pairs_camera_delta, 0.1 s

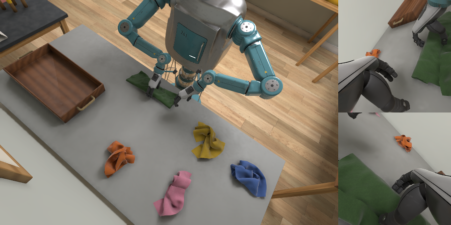R -97 -133 1167, -12 48 87, -54 70 -46, 65, tips 15 6 124, 21 86 126, 4 86 126. L 77 -64 1065, -12 48 87, 90 -32 30, 60, tips 15 -9 125, 21 -85 126, 4 -84 126. Base. Camera 1792, 12 -47 -87

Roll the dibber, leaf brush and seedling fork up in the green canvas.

R: position x=-1 y=+3 z=+5 rotation rx=+0.0 ry=+0.0 rz=+0.0 grip=-1 thumb thumb_x=-1 thumb_y=+1 thumb_z=+0 index index_x=+0 index_y=+0 index_z=+0 middle middle_x=+0 middle_y=-1 middle_z=+0 | L: position x=+0 y=+0 z=+0 grip=+1 thumb thumb_x=+0 thumb_y=+0 thumb_z=+0 index index_x=+0 index_y=+0 index_z=+0 middle middle_x=+0 middle_y=+0 middle_z=+0 | base forward=+0 left=+0 turn_left=+0.0
